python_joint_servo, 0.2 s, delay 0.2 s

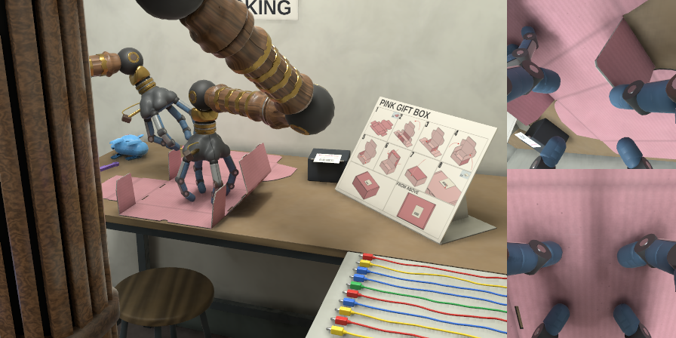R joints 32 52 -94 93 52 -90 18, 617 -39 19, -1 -1 -100, 71 71 -1, 81, tips 0 -52 178, 48 0 177, 0 48 176, -48 0 177. L joints 44 58 -83 82 81 -70 -50, 759 113 124, 7 -53 -84, -12 83 -54, 72, tips 0 37 173, 55 0 179, 0 -54 179, -55 0 179. Torso joints 431. Base. Camera -821 -729 626, 88 34 -32, 35 -94 -1
right.servo_j([0.551, 0.916, -1.634, 1.627, 0.915, -1.564, 0.319])
right.gripper.move(0.081)
right.move_thumb(0.000, -0.052, 0.178)
right.move_index(0.048, 0.000, 0.177)
right.move_middle(0.000, 0.048, 0.176)
right.move_ring(-0.048, 0.000, 0.177)
left.servo_j([0.771, 1.004, -1.449, 1.440, 1.419, -1.219, -0.875])
left.gripper.move(0.072)
left.move_thumb(0.000, 0.037, 0.173)
left.move_index(0.055, 0.000, 0.179)
left.move_middle(0.000, -0.054, 0.179)
left.move_ring(-0.055, 0.000, 0.179)
torso.move(0.431)
base.move(0.000, 0.000, 0.000)

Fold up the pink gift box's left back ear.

right.servo_j([0.555, 0.907, -1.644, 1.618, 0.904, -1.546, 0.313])
right.gripper.move(0.088)
right.move_thumb(0.000, -0.054, 0.179)
right.move_index(0.053, 0.000, 0.178)
right.move_middle(0.000, 0.054, 0.179)
right.move_ring(-0.054, 0.000, 0.179)
left.servo_j([0.699, 0.971, -1.449, 1.404, 1.386, -1.165, -0.853])
left.gripper.move(0.098)
left.move_thumb(0.000, 0.065, 0.181)
left.move_index(0.054, 0.000, 0.179)
left.move_ring(-0.055, 0.000, 0.178)
torso.move(0.429)
